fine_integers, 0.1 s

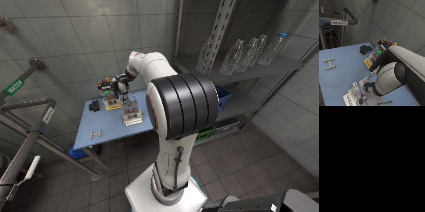R 575 -51 1005, -4 20 -98, 97 23 0, 26, tips 21 34 179, 24 102 182, 7 62 116, -14 57 94, -30 56 85. Base. Camera 3 103 1461, 54 -46 -70, -65 -76 0
57493,-5075,100467,-18486,-23309,-1950,2636,2060,3433,17909,2370,10242,18151,708,6157,11594,-1394,5726,9369,-3016,5584,8460,0,0,0

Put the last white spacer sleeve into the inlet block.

57493,-5079,100434,-18485,-23309,-1950,11582,2164,-1077,17656,3334,14554,17822,629,12913,17627,-1403,5729,9339,-2986,5594,8423,1,9,0
